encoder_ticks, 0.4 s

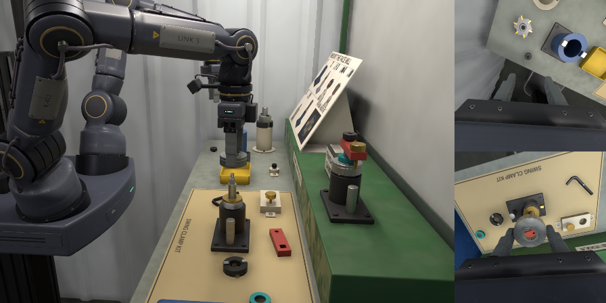R joints 15 33 43 84 -40 82 -138, 494 -170 188, 0 0 -100, 14 99 0, 58. L joints -4 7 -28 93 -16 74 2, 382 417 207, 0 0 -100, 38 -92 0, 53. Torso joints 532. Base. Camera 541 -916 442, -8 95 -31, 100 8 0
2222,2422,2536,3009,1589,2986,478,58,2005,2123,1732,3105,1869,2885,2072,53,532,0,0,2048

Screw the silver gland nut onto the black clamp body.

2227,2429,2541,3032,1580,2967,446,48,2005,2123,1732,3105,1869,2884,2072,53,532,0,0,2048
